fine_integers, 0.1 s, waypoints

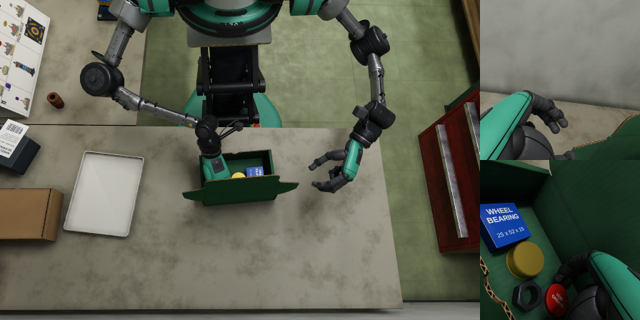R 519 -71 22, 9 -20 -98, 91 40 0, 48, tips 15 16 125, 24 78 125, 6 78 126, -10 42 59, -22 41 53. L 575 195 225, 9 -81 -57, -100 -8 -4, 31, tips 15 -24 124, 23 -70 125, 6 -70 125, -10 -40 66, -22 -39 59. Base. Camera 831 -54 1111, -33 5 -94, 7 100 3
51937,-7087,2233,16095,24699,-1757,4777,1496,1556,12458,2386,7842,12525,611,7824,12562,-988,4194,5882,-2215,4063,5286,57454,19506,22493,17146,-16141,9371,3120,1526,-2362,12399,2341,-6993,12547,631,-6971,12517,-986,-4019,6601,-2166,-3900,5926,0,0,0

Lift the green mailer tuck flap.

51995,-7017,2281,16095,24699,-1756,4914,1506,1467,12456,2365,7840,12526,614,7888,12557,-994,4060,6362,-2115,3963,5585,57486,19496,22410,17131,-16175,9372,3109,1539,-2337,12402,2358,-6961,12602,628,-7032,12591,-1038,-4024,6627,-2049,-3878,5951,21,12,-6
